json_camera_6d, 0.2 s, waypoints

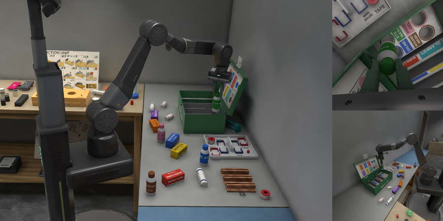R 264 -86 1702, -5 91 42, -89 -23 39, 24. Base. Camera 1642, 4 -91 -42
{"arm": {"position": [0.264, -0.086, 1.702], "rotation": [-0.451, 0.352, -0.820, -0.891, -0.226, 0.394], "gripper": 0.024}, "base": [0.000, 0.000, 0.000]}

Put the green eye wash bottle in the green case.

{"arm": {"position": [0.262, -0.042, 1.721], "rotation": [-0.447, 0.354, -0.822, -0.894, -0.219, 0.391], "gripper": 0.019}, "base": [0.000, 0.000, 0.000]}
